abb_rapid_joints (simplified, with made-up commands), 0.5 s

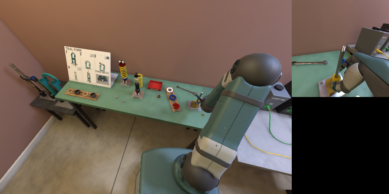R joints 26 37 130 -33 43, 532 -194 78, 42 25 -87, 51 -86 0, 24, tips 15 19 124, 15 74 125, 7 43 73. Torso joints 655. Base. Camera 15 176 798, 60 3 -80, 4 -100 0
MoveAbsJ [26.2,36.6,129.9,-32.6,42.8], v10, fine, tool0;
g_MoveTo 24.1;
Set_thumb [15.2,19.4,124.3];
Set_index [15.4,73.7,125.4];
Set_middle [6.7,43.4,73.3];
Set_torso [654.9];
Set_base [0.0,0.0,0.0];

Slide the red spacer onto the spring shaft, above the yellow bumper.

MoveAbsJ [35.7,33.7,136.2,-36.0,42.8], v200, fine, tool0;
g_MoveTo 24.3;
Set_thumb [14.8,19.7,124.3];
Set_index [15.5,73.7,125.4];
Set_middle [6.6,43.3,73.8];
